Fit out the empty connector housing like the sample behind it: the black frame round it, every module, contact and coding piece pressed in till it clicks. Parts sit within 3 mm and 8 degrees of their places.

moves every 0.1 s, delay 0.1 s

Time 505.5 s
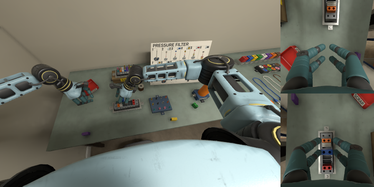C558 R465629317453588492483500599027t519478631i519522631m481523631r481477631e566565313 L421620313524597505518500402009t519513631i519488631m481487631r481513631e372549244 E489558

Rm500475491
hold
Rm500475490
Rr500526490
R503502498503499505500
R505507496507498513500m500474490
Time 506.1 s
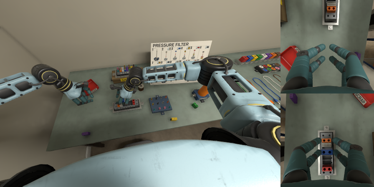C558 R465630317453588492483500598027t519478631i519522631m481523631r481477631e566566313 L421620313525597505518500402009t519513631i519488631m481487631r481513631e372549244 E489558

R508511494510498519500
R510512494511499521500r500527489
R509510494509499517500
R506507495m500473490
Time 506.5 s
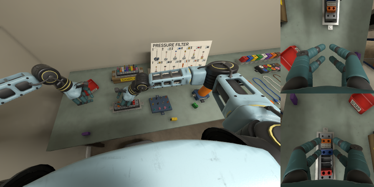C558 R466633316439579499482488598027t519478631i519522631m481523631r481477631e574570310 L421620313525597505518500402009t519513631i519488631m481487631r481513631e372549244 E489558

R503505497502500505500m500473489
R501503498 L500500499
R502502498r500528489
R503501497
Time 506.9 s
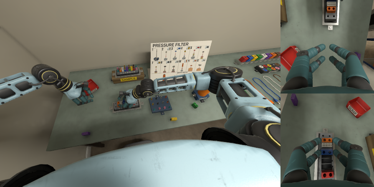C558 R467635315432573502483482597027t519478631i519522631m481523631r481477631e578573308 L421620313524597505518500402009t519513631i519488631m481487631r481513631e372549245 E489558

R501501497500500496500m500472489
R497501498499500489500r500528488
R493502500497501483500r500528488
R491502502492501481500m500471488r500528488
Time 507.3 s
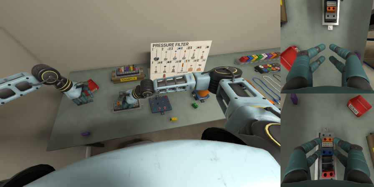C558 R466635315437577501482484597027t519478631i519522631m481524631r481477631e574571310 L421620313524597505518500402009t519513631i519488631m481487631r481513631e372549244 E489558

R492502503490500484500
R494502504489500488500
R497502503492500493500m500470488
Rr500529488
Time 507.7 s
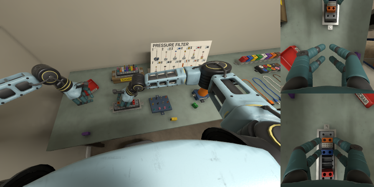C558 R465636316450586495481495598027t519478631i519522631m481524631r481477631e567570312 L421620313524597505518500402009t519513631i519488631m481487631r481513631e372549245 E489558

R501501500498500499500m500470487
hold
R501500499
Rm500469487
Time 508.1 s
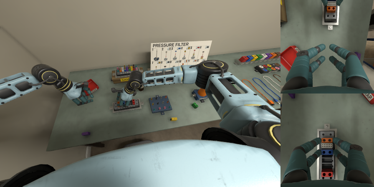C558 R464636317453588491481500598027t519478631i519522631m481524631r481477631e564569313 L421620313524597505518500402009t519513631i519488631m481487631r481513631e372549244 E489558

hold
R501503499m500469486
R501505499r500530487
R501507499m500468486
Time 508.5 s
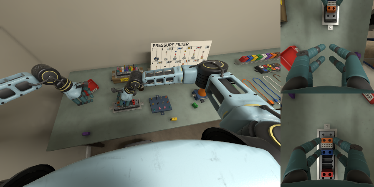C558 R464636317453588491481500598027t519478631i519522631m481524631r481477631e565569313 L421620313525597505518500402009t519513631i519488631m481487631r481513631e372549244 E489558

R500507499
R500506499
R500505499
R501503499m500468485
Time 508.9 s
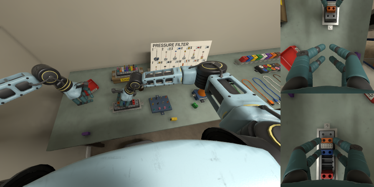C558 R464638317453588491481500598027t519478631i519522631m481523631r481477631e564570313 L421620313524597505518500402009t519513631i519488631m481487631r481513631e372549245 E489558

R501502499m500467485
Rr500531487
hold
Rm500467485
Rr500531486
Rm500466485
Rt500498500i500502500m500467485
Rt500490500i500511500m500476489r500522490
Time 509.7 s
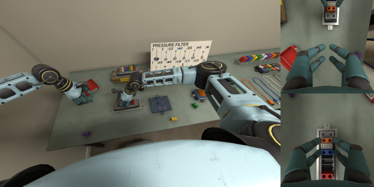C558 R464638317453588491481500598027t519478631i519522631m481523631r481477631e564570313 L421620313524597505518500402009t519513631i519488631m481487631r481513631e372549245 E489558

Rt500490500i500510500m500477489r500520491
Rm500479490r500519491
Rm500480491r500517492
Rm500482493r500516494
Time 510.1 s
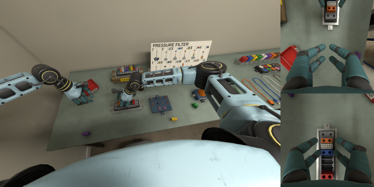C558 R464638317453588491481500598047t519468631i519532631m481523629r481476629e564570312 L421620313525597505518500402009t519513631i519488631m481487631r481513631e372549244 E489558

Rm500483494r500515495
Rm500485495r500514496
Rm500486495r500512496
Rm500488496r500511497
Rm500489497r500509498
Rm500491497r500508498
Rm500492498r500506499
Rm500494499r500505499
Rm500495499r500504500
Rm500496500r500502500
Rm500498500r500501500
Rm500499500r500500501
Rm500500501r500498501
Rm500501501r500497501
Rm500502501r500496501
Rm500503500r500495500
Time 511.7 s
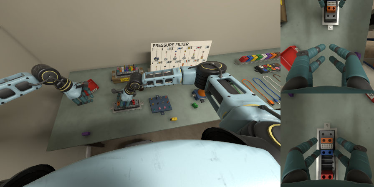C558 R464639317453588491481500598047t519468631i519532631m481526631r481474631e564570312 L421620313525597505518500402009t519513631i519488631m481487631r481513631e372549244 E489558

Rm500505500
Rm500505500r500497500
hold
R501499499
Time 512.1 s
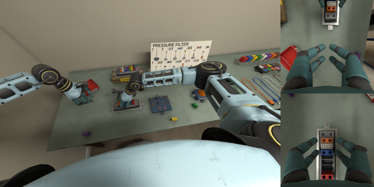C558 R464639316453588491481500598047t519468631i519532631m481531631r481469631e564571312 L421620313525597505518500402009t519513631i519488631m481487631r481513631e372549244 E489558

R501495499
R501490499500500499500
R500487499502500493500
R498488498503500485500
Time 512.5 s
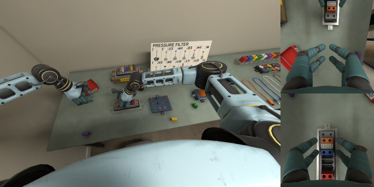C558 R464638316453588491481500598047t519468631i519532631m481532631r481468631e564570312 L421620313525597505518500402009t519513631i519488631m481487631r481513631e372549244 E489558

R497493497504500480500
R497497498504500480500t500505500i500495500m500496500r500505500
R499499498503500486500t500512500i500488500m500488500r500512500
R501499499t500512500i500488500r500512500
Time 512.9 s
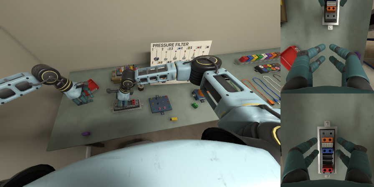C558 R464635316471596495481500598043t519470631i519530631m481530631r481470631e553565315 L421620313524597505518500402009t519513631i519488631m481487631r481513631e372549244 E489558

Rt500512500i500487500m500488500r500512500
Rt500505500m500492500r500508500
Rt500509497i500486495m500487496r500514495
Rt500504500i500496500m500497500r500504500
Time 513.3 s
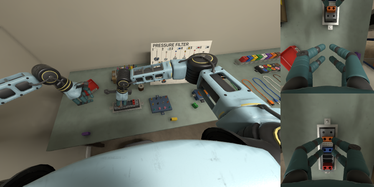C558 R464635316475597496481500598017t519483631i519516631m481517631r481483631e552564315 L421620313524597505518500402009t519513631i519488631m481487631r481513631e372549244 E489558

Rt500508497i500488495m500489496r500512495
Rt500518491i500473484m500473485r500527485
Rt500503499i500496499m500496499r500504499
Rt500505499i500493497m500492497r500508497
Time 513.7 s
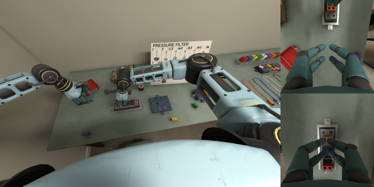C558 R464635316475597496481500598000t519493628i519503626m481506627r481495627e552564315 L421620313525597505518500402009t519513631i519488631m481487631r481513631e372549244 E489558

R501501499t500494503i500507504m500506503r500494503
R501503499i500509503m500506503r500492503
R500504499i500508503
R501504499t500498501
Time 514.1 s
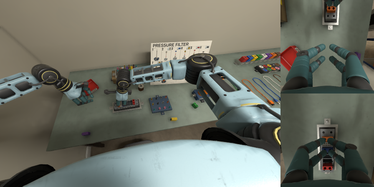C558 R464636316475597495481500598008t519487630i519511630m481512630r481489630e552564315 L421620313525597505518500402009t519513631i519488631m481487631r481513631e372549244 E489558

R501503499t500500501m500501501r500499501
R501504499
R501506499t500501500
R501508500m500501501
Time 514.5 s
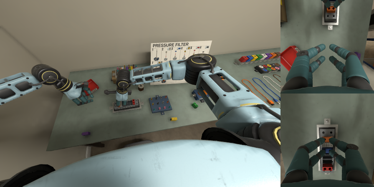C558 R463636316475597496481499598010t519487631i519513631m481512631r481488631e552565315 L421620313524597505518500402009t519513631i519488631m481487631r481513631e372549245 E489558

R501509500r500499501
R501511500
R501512500m500502501
R501511500
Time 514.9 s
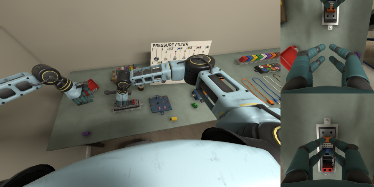C558 R463638317476597496481500598009t519488631i519513631m481512631r481488631e551565315 L421620313524597505518500402009t519513631i519488631m481487631r481513631e372549245 E489558

hold
hold
Rm500502502
Rr500499502
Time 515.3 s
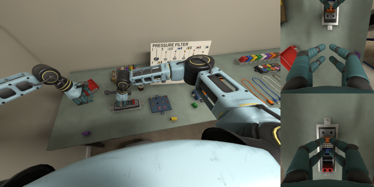C558 R463638317476597496481499598009t519488631i519513631m481512630r481488630e551566316 L421620313524597505518500402009t519513631i519488631m481487631r481513631e372550246 E489558

Rm500503502
hold
R501509499
R501505499m500504502
R501501499m500504503
R501498499r500498503
R504492499500502501500t500489500i500511500m500516502r500485502
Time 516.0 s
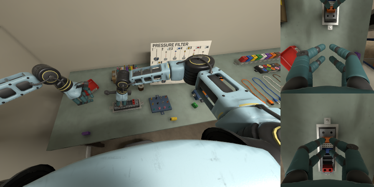C558 R463638317476597496481500598009t519488631i519513631m481512631r481488631e551565315 L421620313525597505518500402009t519513631i519488631m481487631r481513631e372549245 E489558

R510485500500506500500t500480500i500519500m500528500r500473500
R522482500500514498500i500518500m500525499r500476499
R540487502500525496500m500510498r500489498
R554494503500534494500t500497500m500500499r500499499
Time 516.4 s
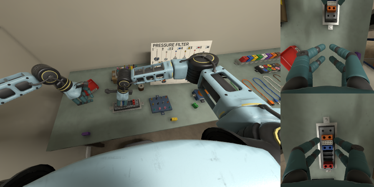C558 R466634316476597497487500599040t519471631i519527631m481533632r481468632e554563315 L421620313525597505518500402009t519513631i519488631m481487631r481513631e372549244 E489558

R563499504499539492500m500496499r500503499
R566501505498542491500
R567501505497543490500m500498500
R568501505496543490500e544493488
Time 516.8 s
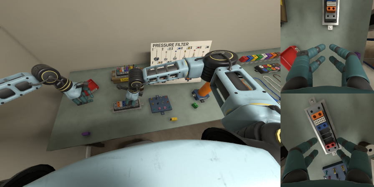C558 R484633318484599504526500597048t519468631i519532631m481533631r481467631e568560314 L421620313525597505518500402009t519513631i519488631m481487631r481513631e372549244 E489558

R570501504494543491500e544492485
R571501504494543492500
R572501504494543494500
R573501503495543496500
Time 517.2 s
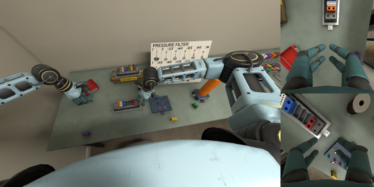C558 R506633320495600504568501574048t519468631i519532631m481532631r481468631e582558309 L421620313525597505518500402009t519513631i519488631m481487631r481513631e372549244 E489558

R575501502497544497500
R575500501499544499500
R575500500502544499500
R574499498505543500500
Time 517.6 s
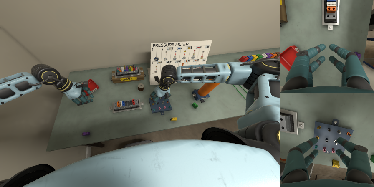C558 R529633322499600501594501534048t519468631i519532631m481532631r481468631e600557298 L421620313525597505518500402009t519513631i519488631m481487631r481513631e372549244 E489558

R574499497509543499500
R572498496513542498500
R570497495516541495500
R567497493518540493500
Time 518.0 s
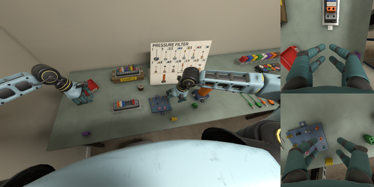C558 R552633322501600510599501487048t519468631i519532631m481532631r481468631e614555279 L421620313525597505518500402009t519513631i519488631m481487631r481513631e372549244 E489558

R564497493520539490500
R561497492521538486500
R558497493522537483500
R553497493521535481500
